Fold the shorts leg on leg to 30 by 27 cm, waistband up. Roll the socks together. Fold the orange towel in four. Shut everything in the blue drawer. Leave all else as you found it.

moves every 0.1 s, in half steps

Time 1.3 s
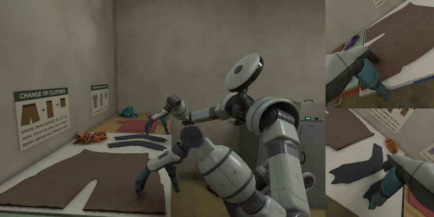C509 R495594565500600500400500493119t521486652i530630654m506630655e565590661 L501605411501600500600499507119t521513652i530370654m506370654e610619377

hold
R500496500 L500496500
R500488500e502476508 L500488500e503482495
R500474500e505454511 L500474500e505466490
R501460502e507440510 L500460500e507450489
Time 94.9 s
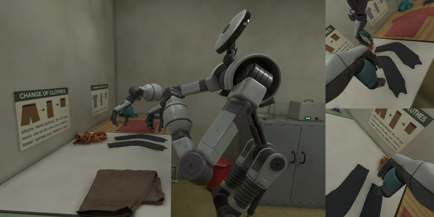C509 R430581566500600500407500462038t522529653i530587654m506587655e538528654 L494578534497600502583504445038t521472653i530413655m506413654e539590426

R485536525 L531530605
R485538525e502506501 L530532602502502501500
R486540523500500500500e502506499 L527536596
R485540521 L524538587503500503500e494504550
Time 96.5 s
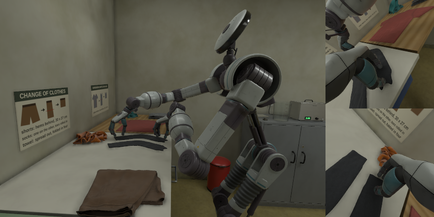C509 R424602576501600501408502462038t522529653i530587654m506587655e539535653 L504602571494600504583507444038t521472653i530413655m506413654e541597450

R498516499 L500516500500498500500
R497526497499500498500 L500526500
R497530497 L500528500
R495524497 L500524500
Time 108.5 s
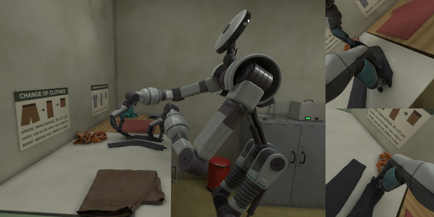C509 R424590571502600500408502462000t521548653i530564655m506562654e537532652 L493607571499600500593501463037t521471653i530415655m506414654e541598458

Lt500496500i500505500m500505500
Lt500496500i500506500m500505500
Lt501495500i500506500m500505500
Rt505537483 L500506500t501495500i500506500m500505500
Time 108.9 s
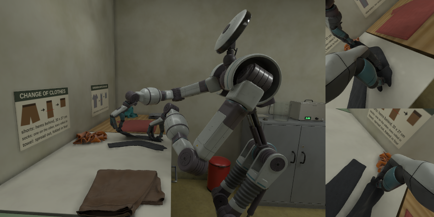C509 R424590571502600500408502462000t521548653i530564655m506562654e537532652 L493607571499600500593501463027t521468653i530421655m506421654e541598458

Lt501495500i500506500m500505500
Lt500495500i500506500m500505500
L500508500t500495500i500506500m500505500
Lt500495500i500507500m500505500
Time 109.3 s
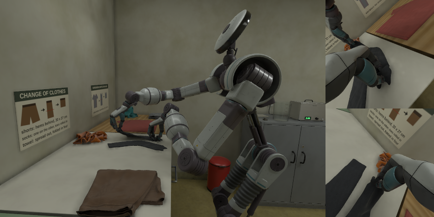C509 R424590571502600500408502462000t521548653i530564655m506562654e537532652 L493607571499600500593501463016t521463653i530428655m506427654e541598457

Lt500495500i500507499m500505500
Lt500495500i500507499m500505500
Lt500495500i500507499m500505500
Lt500494500m500505500
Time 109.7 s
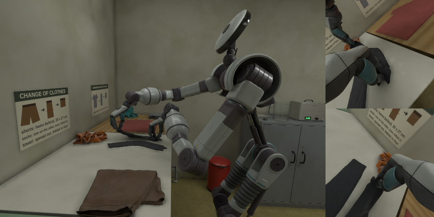C509 R424590571502600500408502462000t521548653i530564655m506562654e537532652 L493607571499600500593501463004t521458653i530435655m506433654e541598457

L499506498t500494500i500505499m500505500
Lt501493500m500505500
L500508500t501491498i499506498m500503499
L500508500t503477491i499517493m501507496
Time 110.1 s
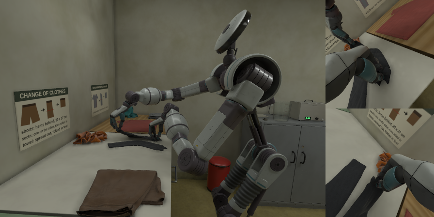C509 R424590571502600500408502462000t521548653i530564655m506562654e537532652 L493606571499600500593501463000t521455654i530436655m506437655e541598457

Lt504464484i498525488m501512493
Lt505461482i498527487m501512493
hold
Lt505463483m501511494
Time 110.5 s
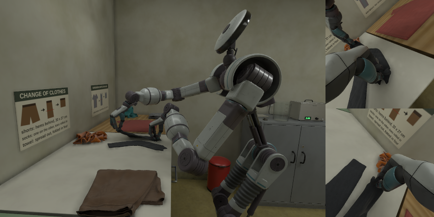C509 R424590571502600500408502462000t521548653i530564655m506562654e537532652 L493607571499600500593501463000t521454653i530437655m506439654e541598457

hold
hold
hold
hold
L500508500
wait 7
L499506498
hold
L500508500
hold
hold
hold
R498502494 L501496498
R498502488e494496495 L501484498500502500500
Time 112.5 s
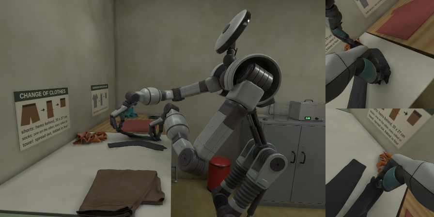C509 R424591571502600500408502462000t521548653i530564655m506562654e537533651 L493606571499600500593501463000t521454653i530437655m506439654e541598457

R499500482e492496494 L503474497
R500498479e491498492 L502470493500502500500
R501504477e491504490 L505470490500504500500
R499502477 L503468489
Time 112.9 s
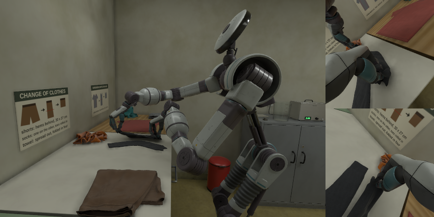C509 R424591567502600500408502462000t521548653i530564655m506562654e535532650 L494602570499600500592501462000t521453653i530437655m506439654e539597457

R499504477 L505474488500504500500
R501504475 L506478486500504500500
R500504473 L506482479500506500500
R500504471 L507484473500508500500
